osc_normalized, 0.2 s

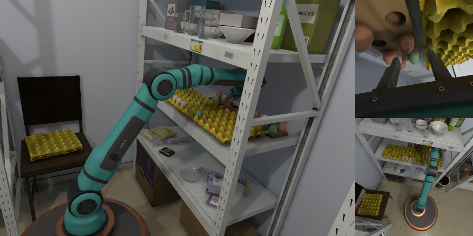R 422 -799 990, 68 20 -71, -27 96 1, 53. Base. Camera -827 -140 1410, 89 -24 -39, -22 -97 10

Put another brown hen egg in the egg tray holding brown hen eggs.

[-0.011, -0.270, -0.002, 0.000, 0.000, 0.000, 0.03, 0.000, 0.000, 0.000]
